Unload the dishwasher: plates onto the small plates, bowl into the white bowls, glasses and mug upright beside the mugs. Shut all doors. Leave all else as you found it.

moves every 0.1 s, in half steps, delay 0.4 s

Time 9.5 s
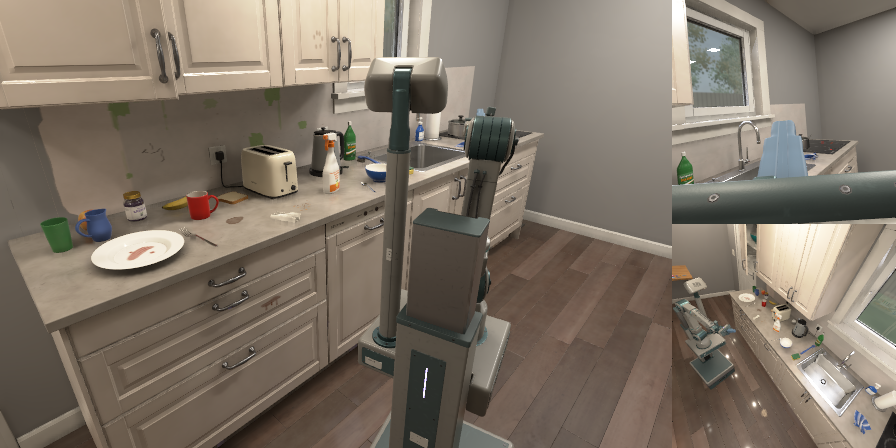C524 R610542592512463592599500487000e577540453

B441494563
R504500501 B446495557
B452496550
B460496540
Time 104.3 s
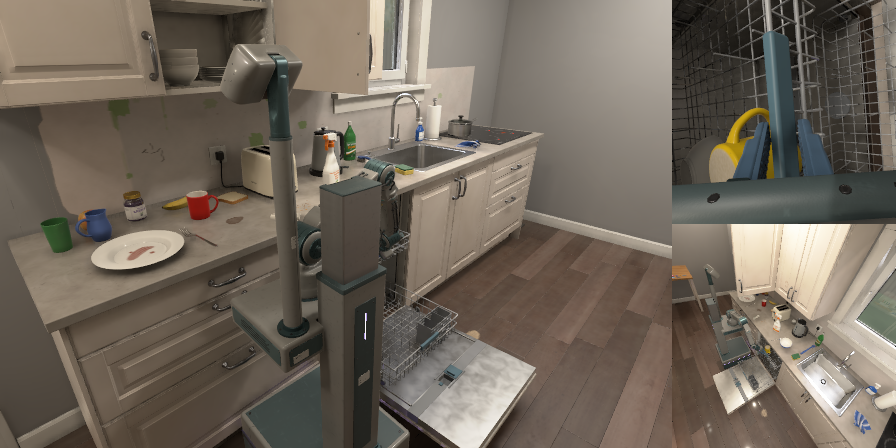C524 R545713652482569570553567447025e535594577

R575498431
R576498429
R576498429
R576498429503502499500
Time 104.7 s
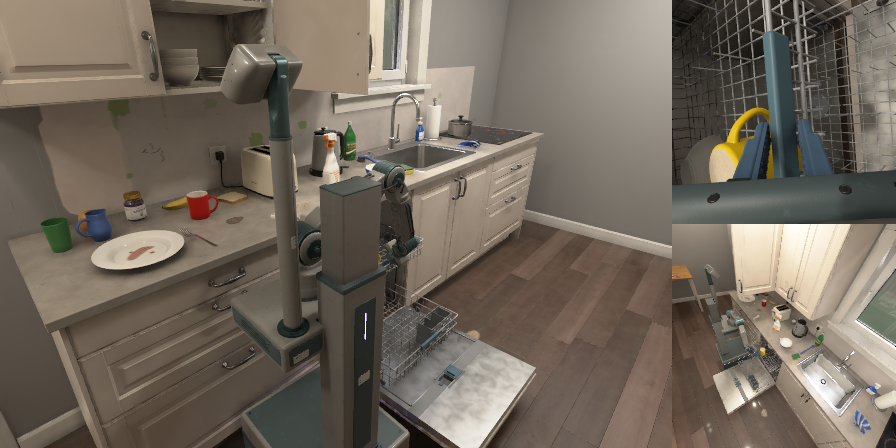C524 R561713635482569570553567447025e544593567

R575498431
R577500431
R577500431
R576500433
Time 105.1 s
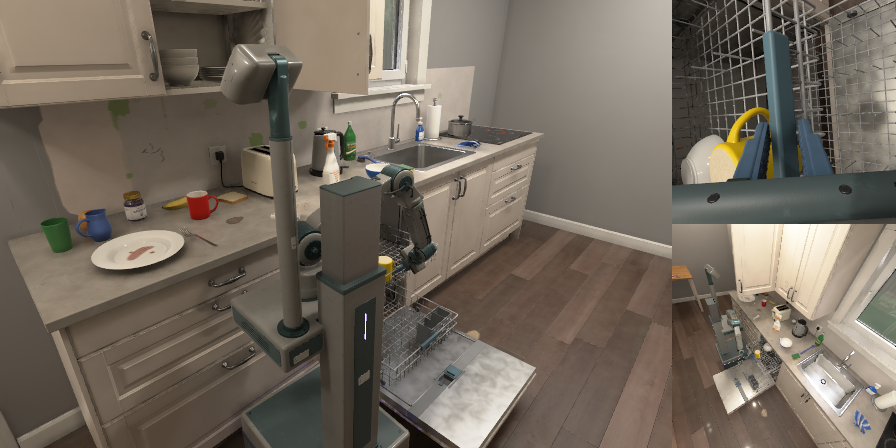C524 R574713622482569570553567447025e548594561

R567500443
R554500453
R540500471
R527500482
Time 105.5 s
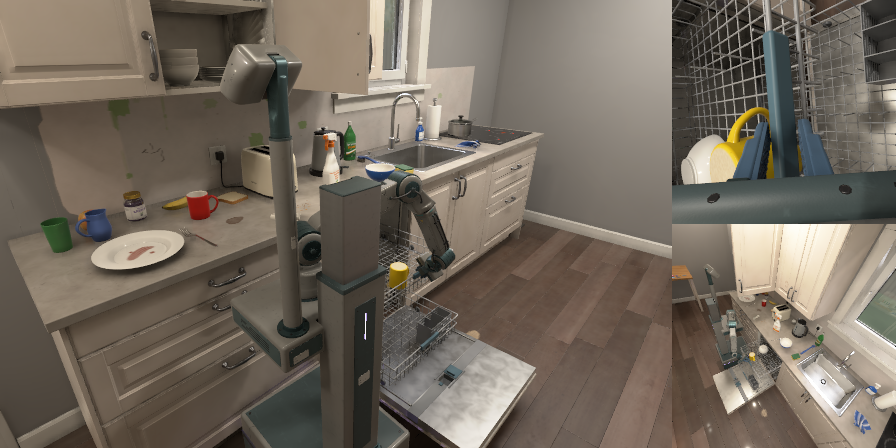C524 R589713607481569569553567448025e554597554

R515500495
R508500503503502499516
hold
R502500505
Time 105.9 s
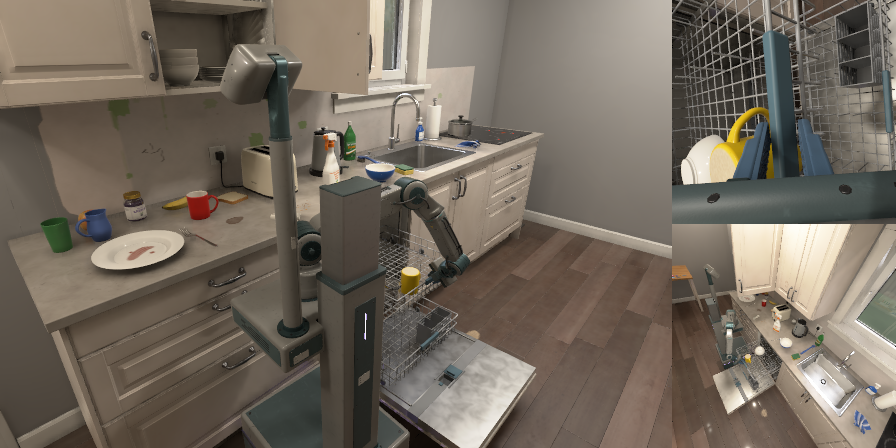C524 R598713598482570569553567447025e558601548

hold
hold
hold
R505478479
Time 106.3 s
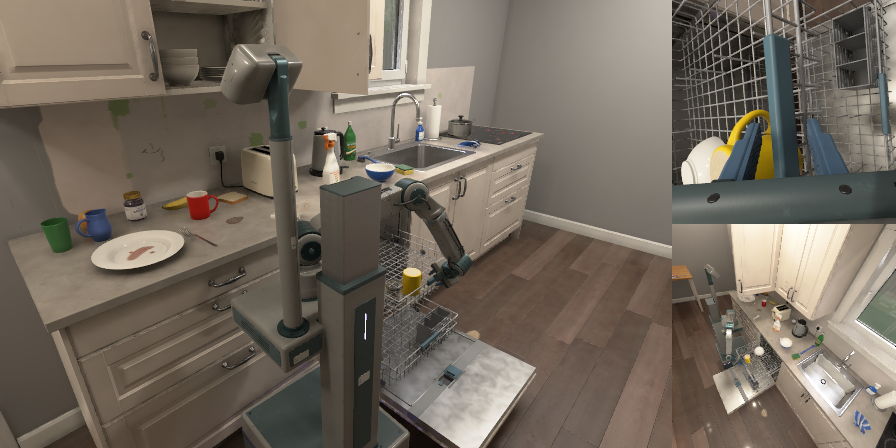C524 R600713597482569570553567448041e558602547

R511458457
R513448445496498499500
R508452454491496497500
R491454471479494495500
R472456490465494492540
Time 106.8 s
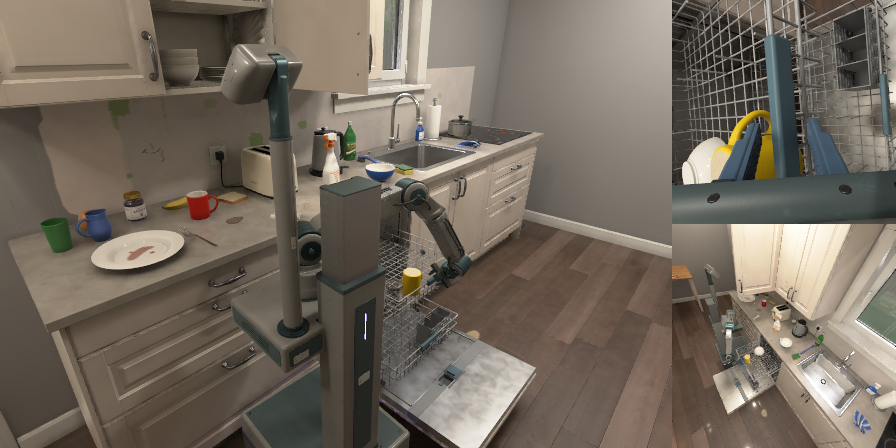C524 R601710595483569570553567448041e558598545

R454460510453492488540
R446464521448492486540
R440466532446492485500
R438468538448490484500
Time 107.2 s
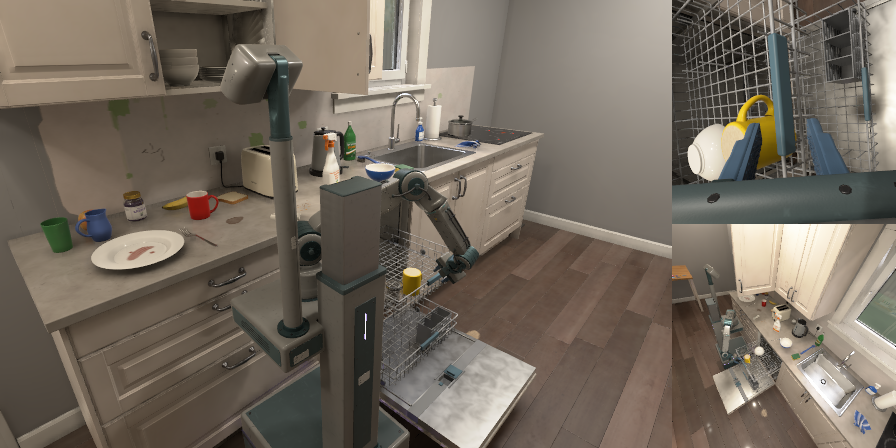C524 R601700586483576562556559443041e552586548

R439472542453488484500
R445476542459490484500
R456482535467494486500
R467488527476496490500
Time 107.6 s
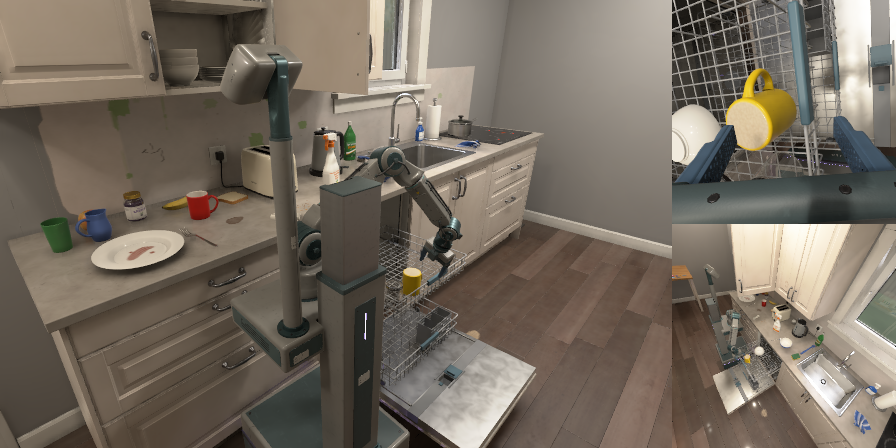C524 R589693591489595530564530430089e531574566

R483494513
R494498504496498499500
hold
hold
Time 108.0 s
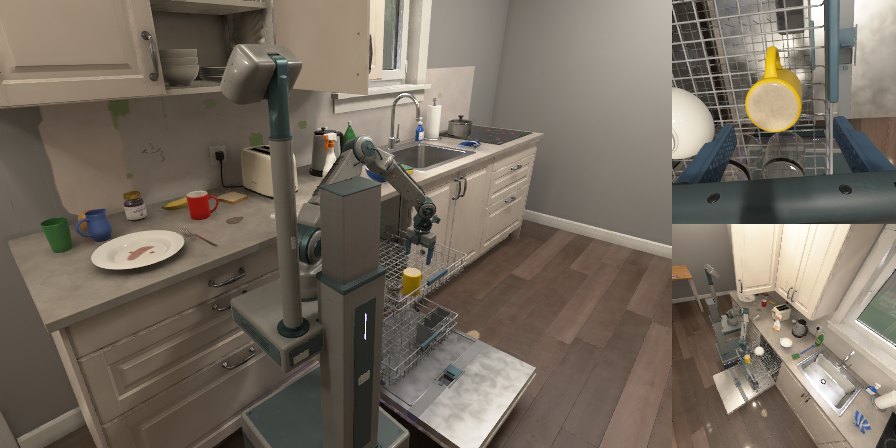C524 R579689599499600504570504429089e513573580

R497524503
R497548503500498500500
R496568505500496500500e516540520
R499572504500494500500
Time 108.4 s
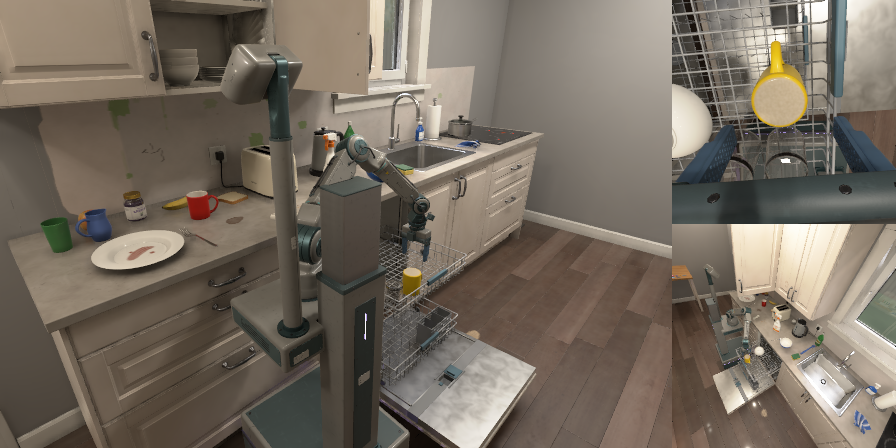C524 R577688600500600500571500430089e512574581

R497570501
R500560500
R500550500
R500544500
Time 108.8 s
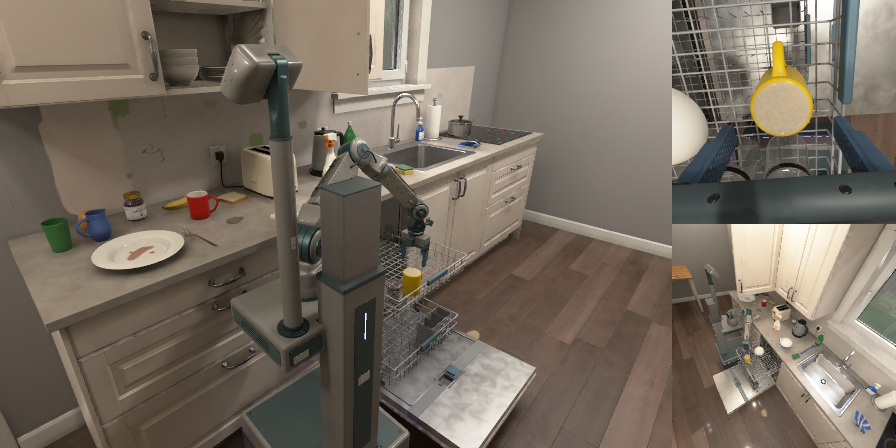C524 R577699601500600500572500431089e515581584

R500528500
hold
hold
R500500500500500500460
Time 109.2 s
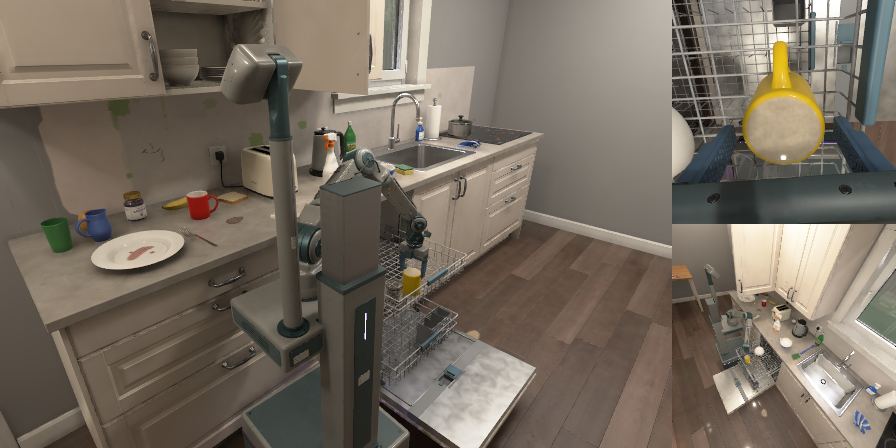C524 R577711601500600500573501432089e519588586

R500500500500500500460
R500500500500500500460
R500500500500500500490
R500496500500500500490
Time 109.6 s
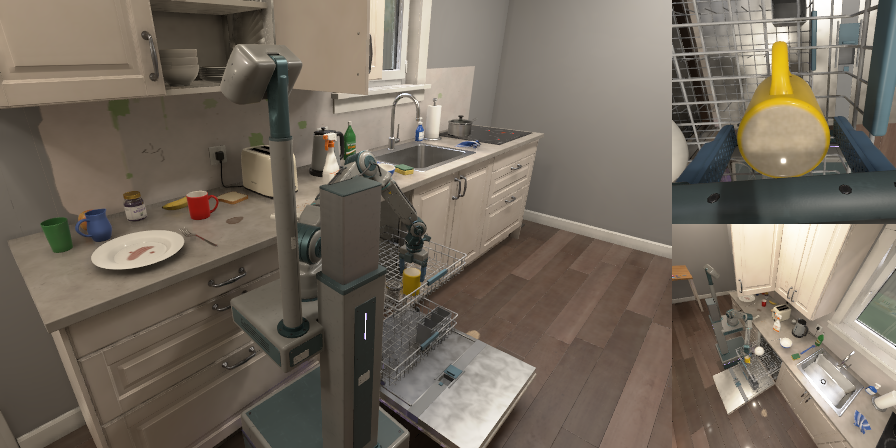C524 R576713601500600501573501432089e520589586

R500476500500500500490
R500450500
R500426500
R500414500
R500406500
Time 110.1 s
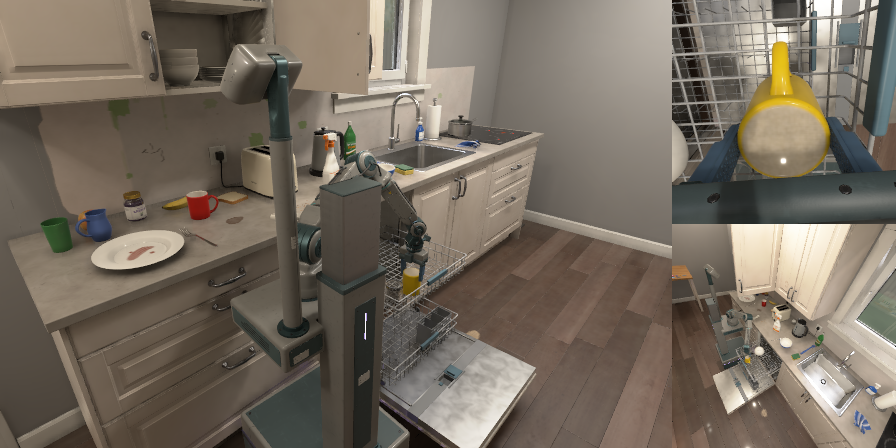C524 R576713601500600500573501432075e520589586

R500406500
R501420498
R500440500e476472490
R497466501
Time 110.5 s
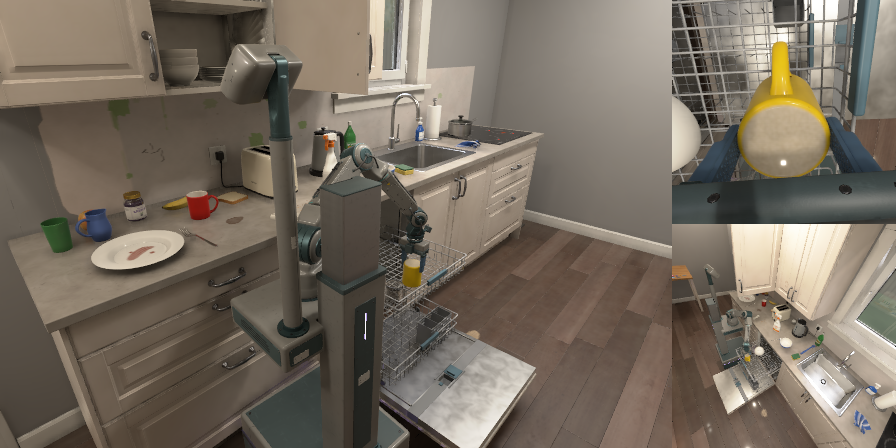C524 R577698601500600500573500432075e514577583

hold
hold
hold
R483476500498490499500
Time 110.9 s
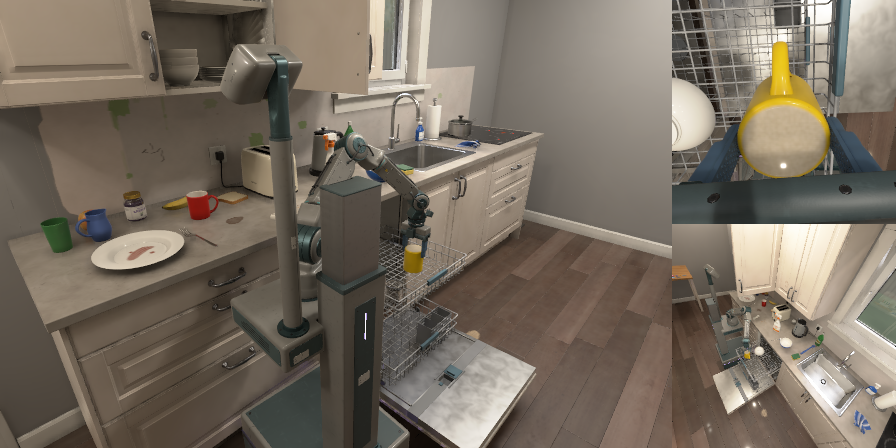C524 R577684601500600500573500432075e510571580

R462450499497478501500
R439424500496466501500
R427412498493460502500
R419402501493456502500
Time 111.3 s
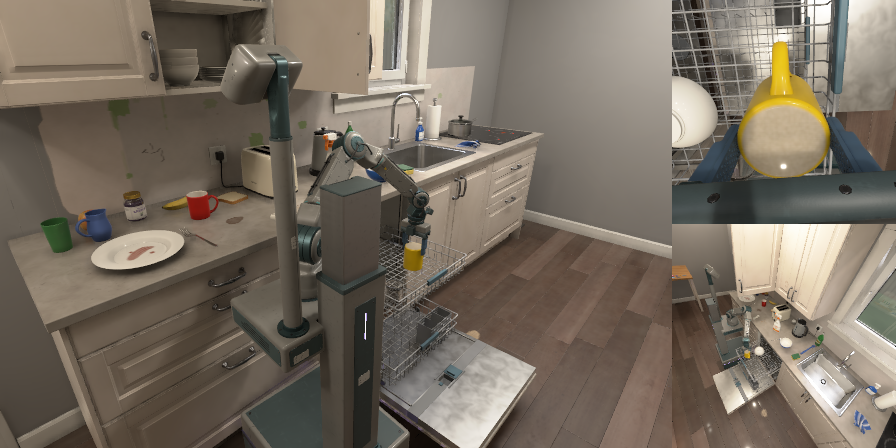C524 R576682601500600500574500432075e508570579

R415400502493452502500
R412400503496452501500
R409402504500452500500
R407404506503452499500
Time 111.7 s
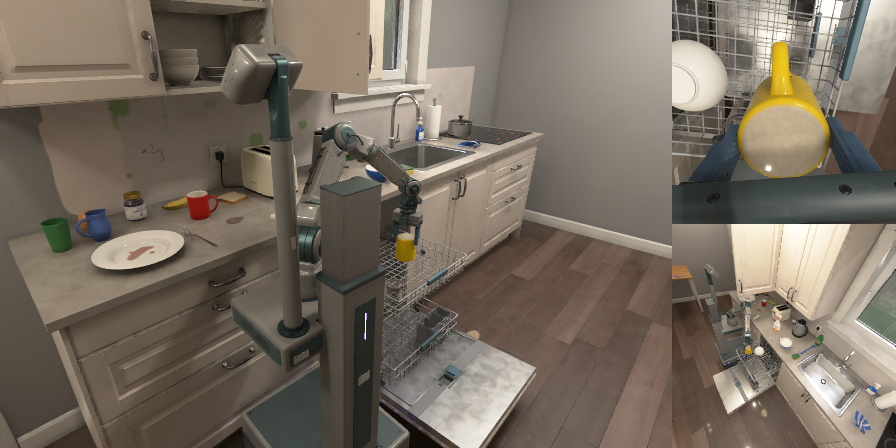C524 R563667601500600496588498453075e495556571

R406408508503452497500
R404412509503452497500
R401414510503450499500
R397418511503448499500
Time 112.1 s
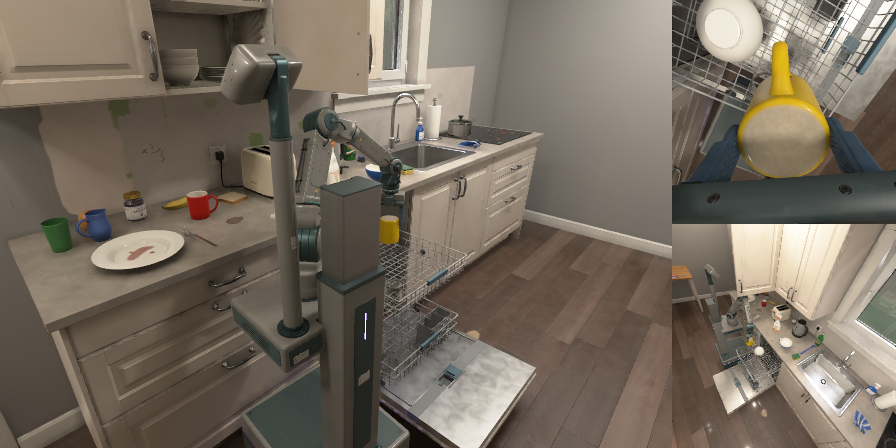C524 R545646601502600495599497485075e482543554

R392424513503446499500
R387434516501444503500
R381444518502444505500
R376458520501446504500
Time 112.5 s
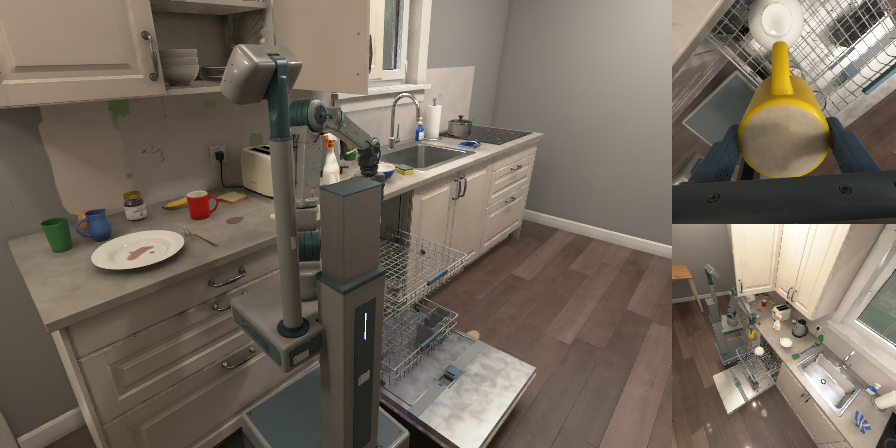C524 R528631602505600498599495515075e477537539

R373470519499450504500
R381494520498460506500
R397516517497470508500
R435540509498484506500
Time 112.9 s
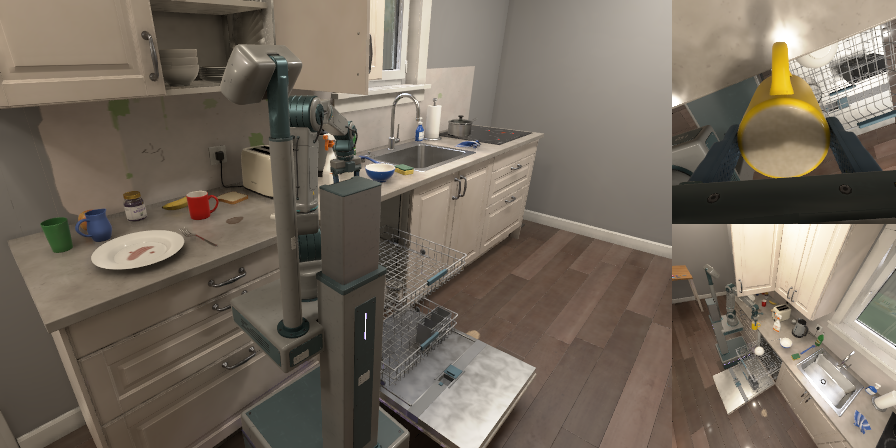C524 R501616606505600502583495556075e476534522

R473552505
R496548501499500502500
R502534501
R503518499
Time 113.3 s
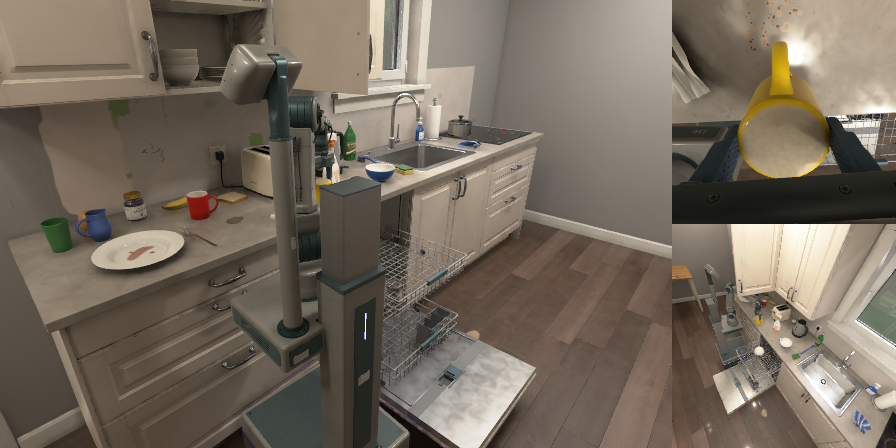C524 R480615608501600501566498575075e474534523

R503506499500500500518
hold
R500504500
hold
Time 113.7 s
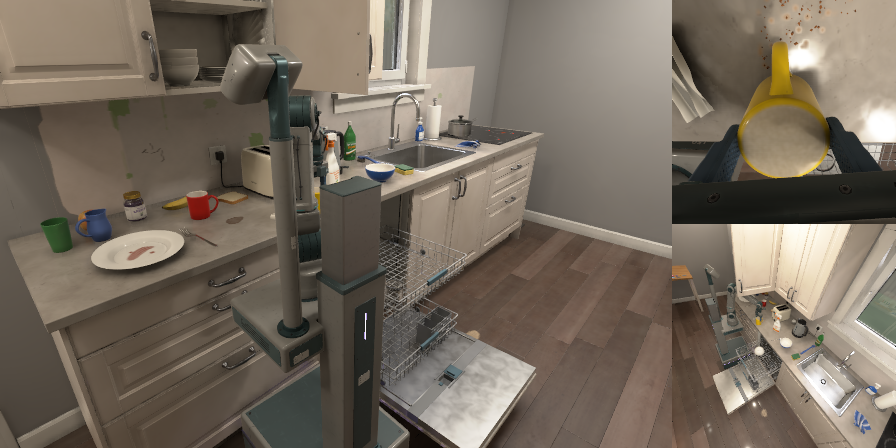C524 R476624609500600501564500577075e472534527

hold
hold
R502468501
R504436499
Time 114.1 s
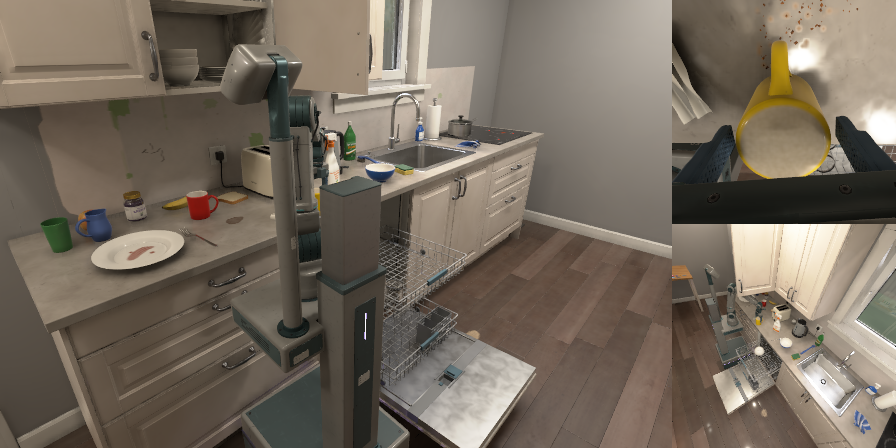C524 R476625609500600500564500577093e472534527

R515414493495504502500
R533420484491508507500
R567460472489518513500
R597508460490526516497
R608548457497530516500
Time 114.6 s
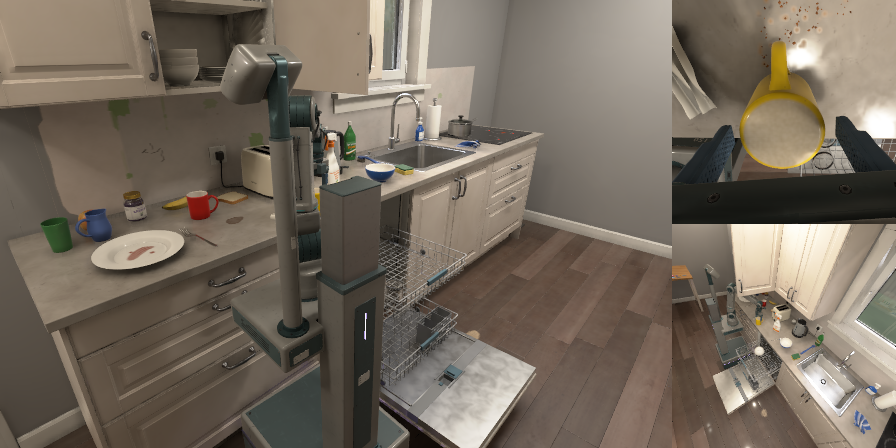C524 R477617609500600500564500577093e473534524

R603568460502528511500
R595580463504528508500
R592588466502528505500
R587596469499530502500
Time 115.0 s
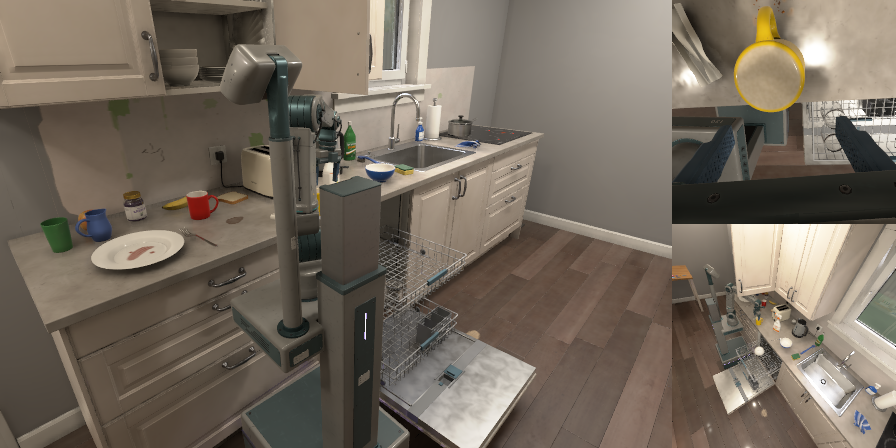C524 R489610604492599494572510569092e475534523

R585598470498532499500
R580602471499530497500
R580604471499530496500
R578604470498528493500
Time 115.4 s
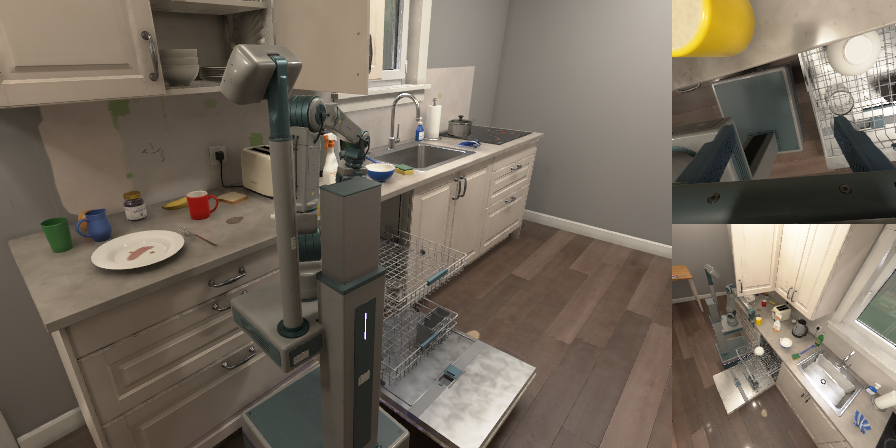C524 R510626596484599498583515553090e477534528

R578606472497528490500
R576608471496526488500e543548589
R574608469496524486500e552554582
R572604470496524486500e559558569
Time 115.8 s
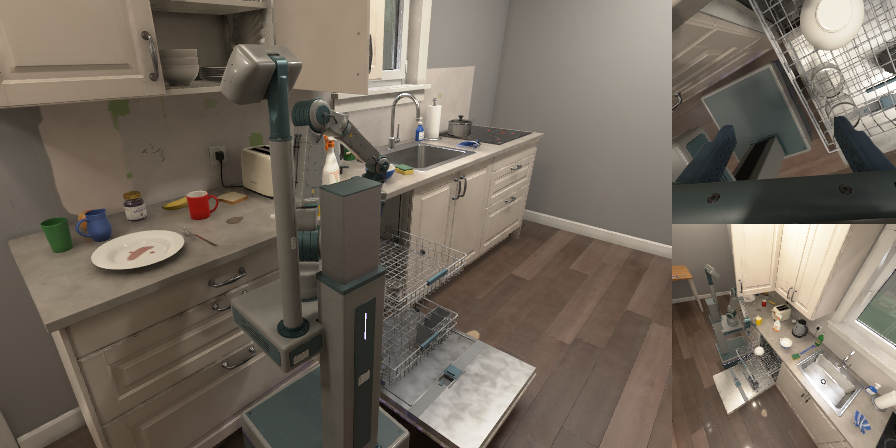C524 R527647590484599501593515533090e481539544

R567598471498522487500e565558557
R555582477498518489500
R540562482499512491500
R522534491500506494500
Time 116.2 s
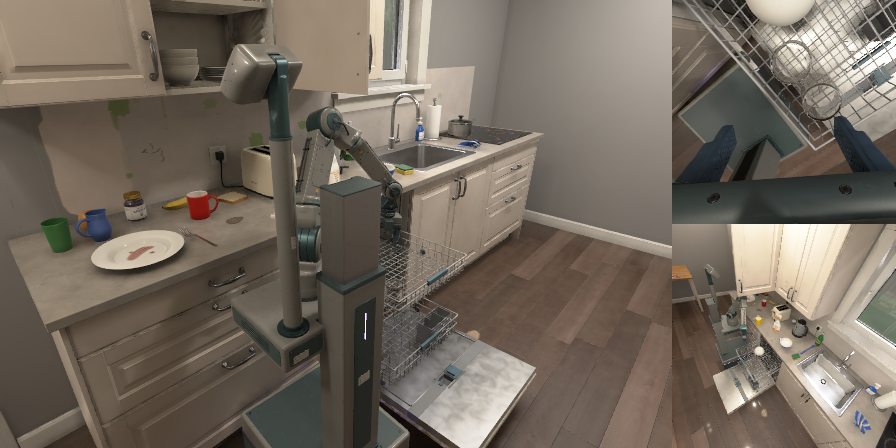C524 R545673583492600501599507513090e494552566

hold
hold
R497498501500500500500
R499504502
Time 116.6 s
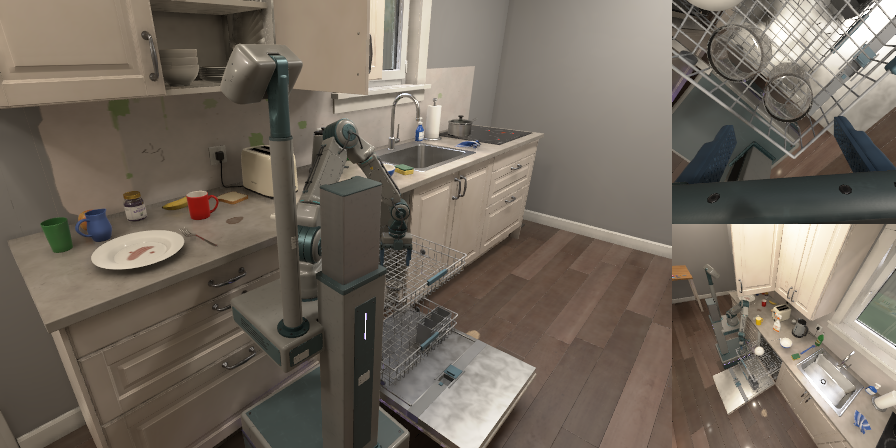C524 R556689579499600500600501501090e504560572

R497522501
R497546503
R497564503
R497572503
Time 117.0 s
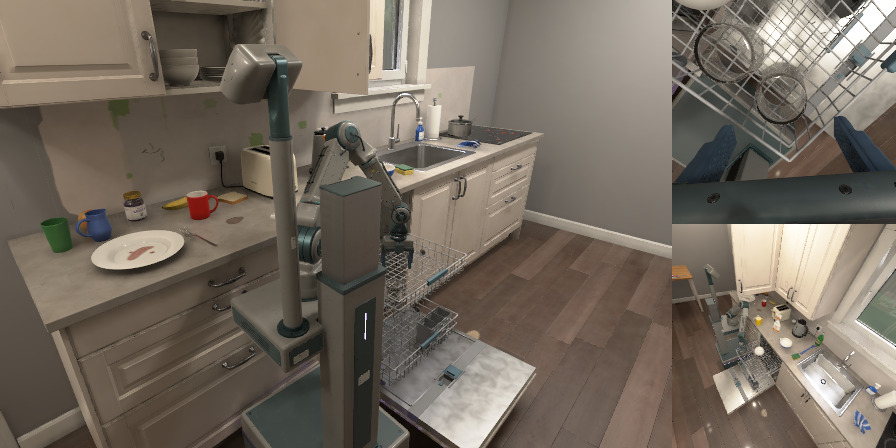C524 R556689579500600500600500501090e504560572

R497568501
R498558499
R498550499
R500544500
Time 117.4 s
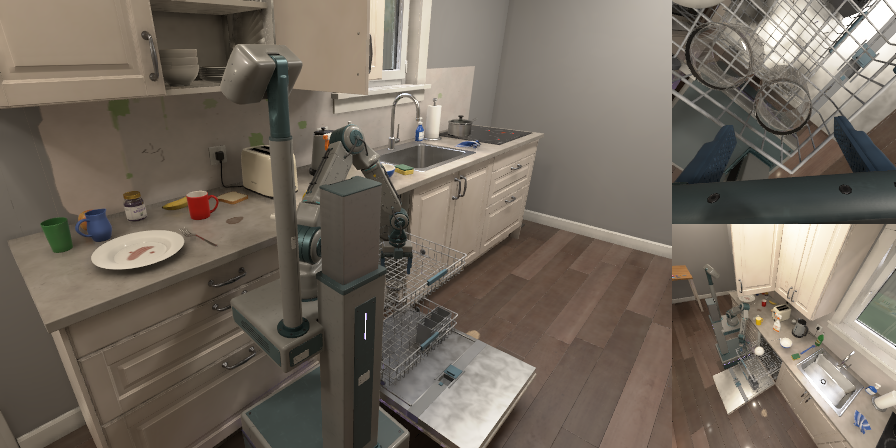C524 R555699580500600500600500501090e511567576

R500528500
R500510500
hold
R500498500500500500460
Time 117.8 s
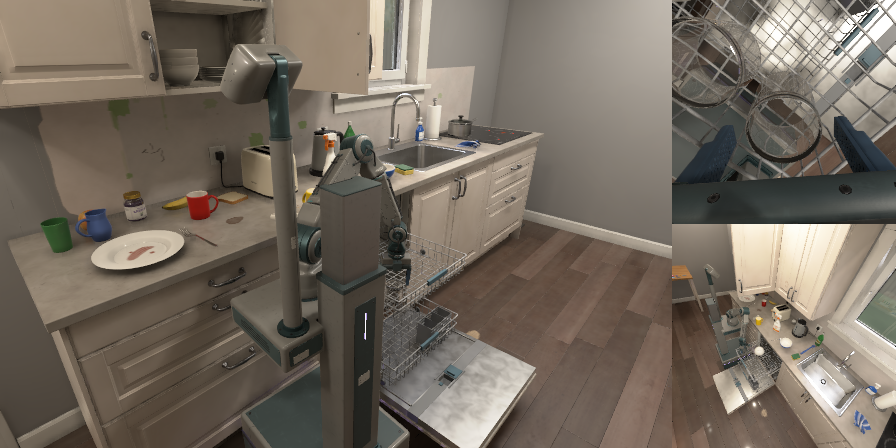C524 R555712580500600500600500500090e518574577

R500500500500500500460
R500500500500500500460
R500500500500500500490
R500496500500500500490e489500507
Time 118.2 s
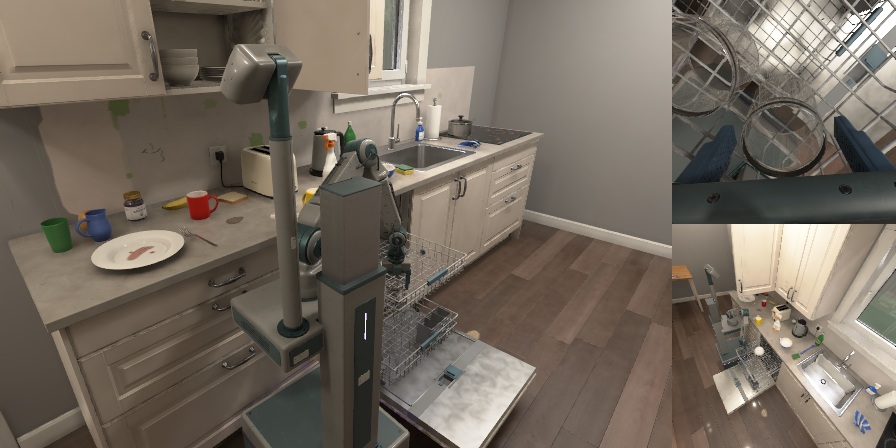C524 R555714580500600500600500500090e519575577

R500476500500500500490e475486504
R499450502e463468498
R500426500
R500416500
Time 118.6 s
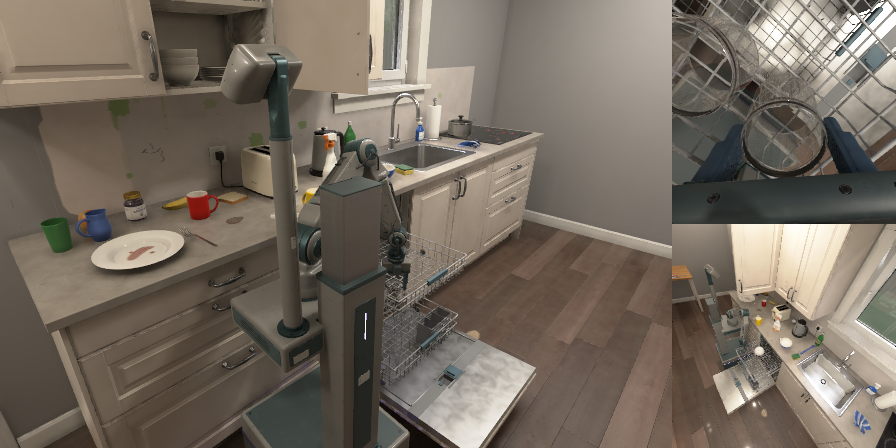C524 R555714580500600500600500500071e519575578

R500410500
R499408502
R500420500
R500440500
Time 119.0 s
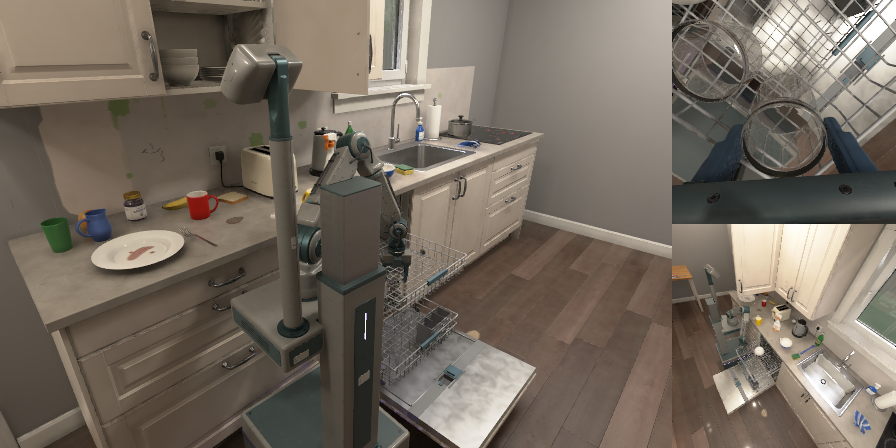C524 R555703580500600500600500501071e513569577

R500468500
hold
R500498500
hold
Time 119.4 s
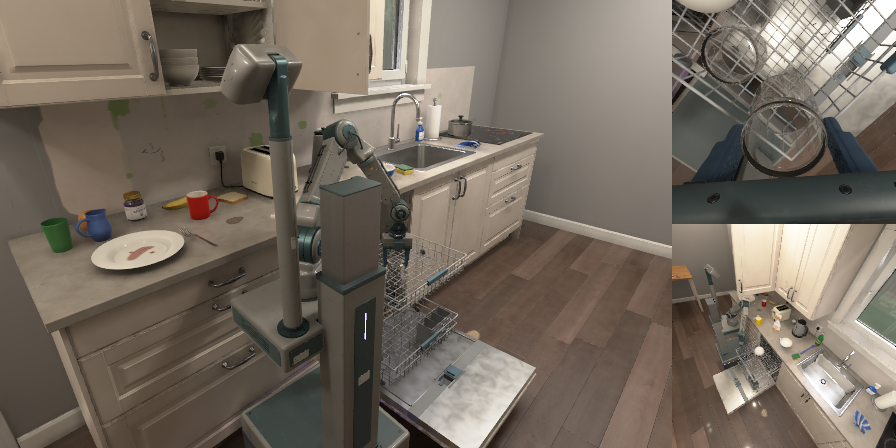C524 R555684580500600500600500501071e500557570

R497494501
R490474509500492500500
R480446521499484502500
R467418533499476504500
R458402541498472506500e436460465
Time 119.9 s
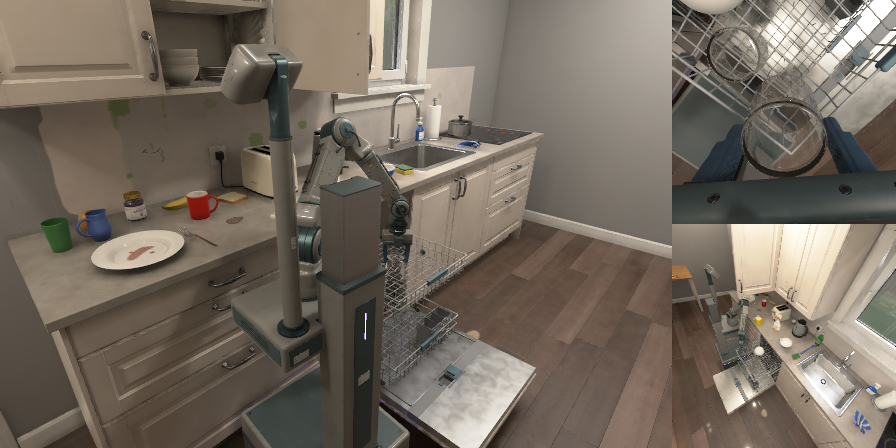C524 R555683580500600500600500501071e500557570

R454394546496472505500e437460457
R452392547497474503500e444462449
R452392547497478501500
R449394548498480499500
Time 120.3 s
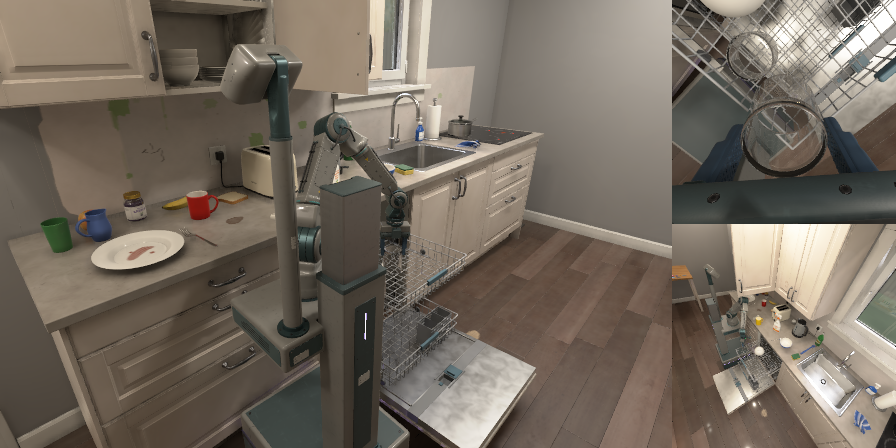C524 R551673583499600499599501511071e493552566

R447398554499484497500
R444402557499486497500
R440408562499488497500
R435414564497488497500
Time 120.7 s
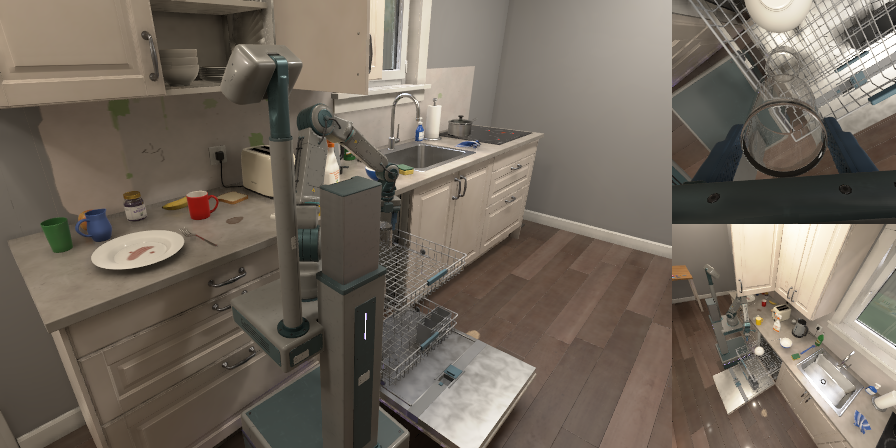C524 R541651593497600497596504529071e481544556

R429422571499488497500
R425430576501490498500
R419444580504492499500
R416460583508494501500
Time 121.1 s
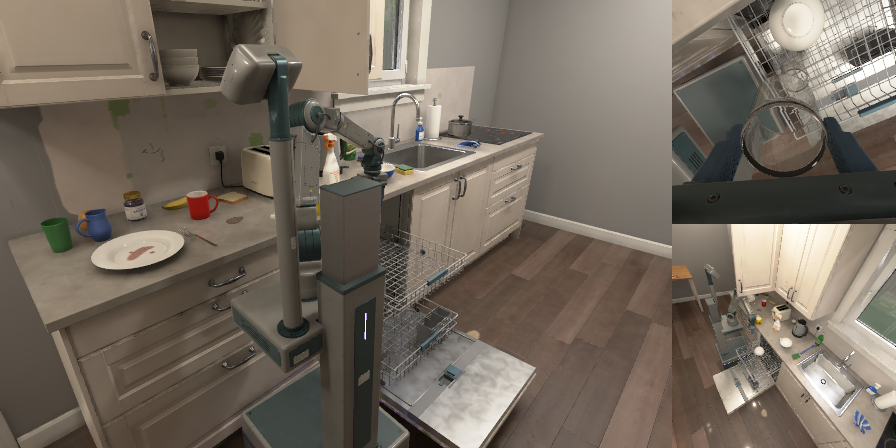C524 R528628606500600495592502540071e473539546

R420488578508494503500
R433516566505492504500e474518538
R461542539503492503500e481516531
R484552516
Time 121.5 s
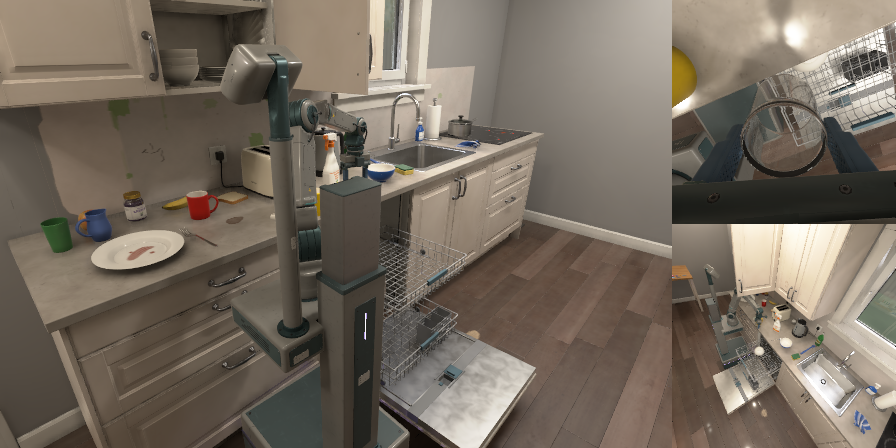C524 R512615621502600496589500546071e469540548

R500546500
R503532499
R501516498
R501506498500500500522
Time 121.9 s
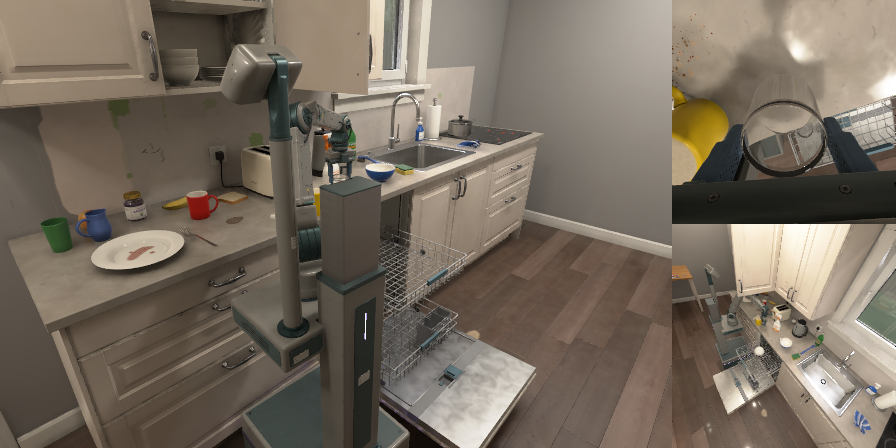C524 R500618632500600499587500550071e465543553

R501506498500500500500
hold
hold
hold
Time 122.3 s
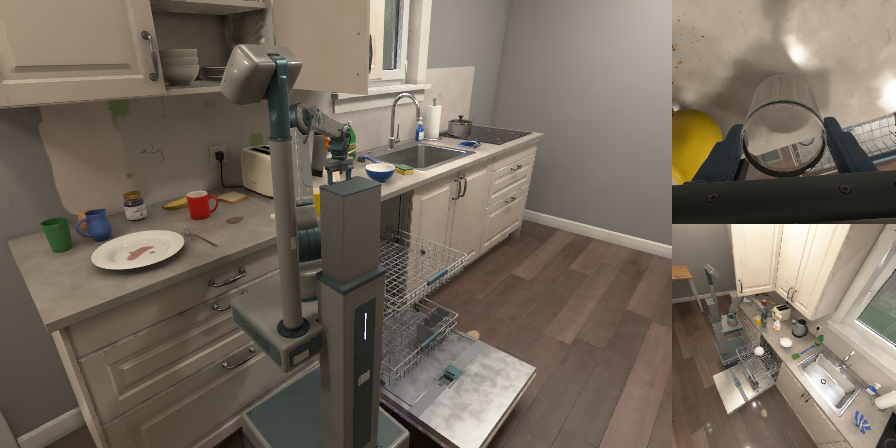C524 R500625633500600500586500550071e465543555

hold
R500468500
R503434499
R510412489499500502500
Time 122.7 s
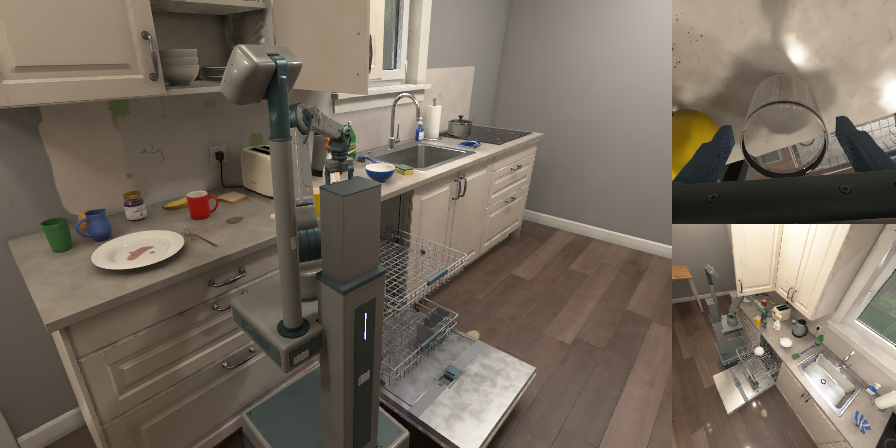C524 R500626632500600500586500550093e465543555

R523414470496500505500
R547452444494502511500
R569502422495504515497
R576550421499506510500
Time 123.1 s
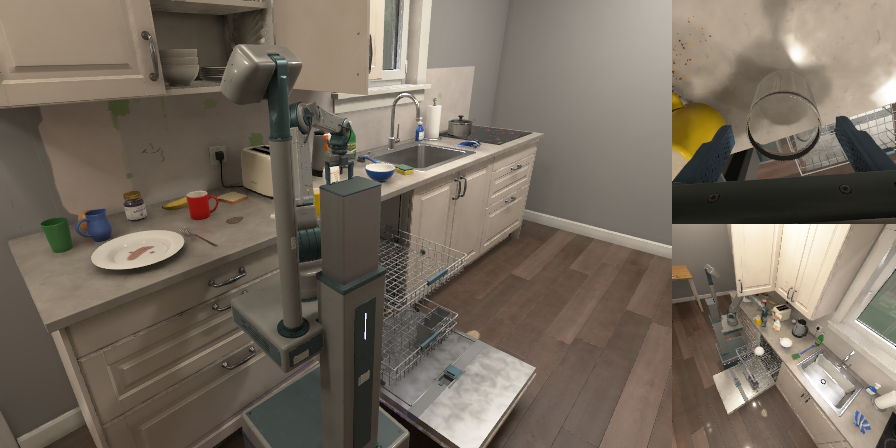C524 R500617632500600500586500550093e465543553

R570580431503506503500
R558600444506510496500
R552610453506516494500
R549616458505518493500e503510529
